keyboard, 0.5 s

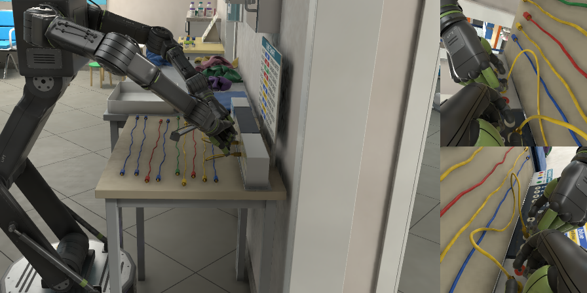R 52 553 1456, 60 80 2, 1 -4 100, 6, tips 18 32 106, 18 63 108, 6 43 74, -10 40 66, -21 39 59. L 43 546 1569, 58 81 2, -9 4 99, 6, tips 18 -32 106, 18 -62 108, 7 -43 74, -10 -40 66, -21 -39 59. Base. Camera 597, 1 34 94, 100 -3 0

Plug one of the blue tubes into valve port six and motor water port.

R> a18 r25 s20 e19 j1 L> a25 r22 w74 q19 j1 index 0 0 -1
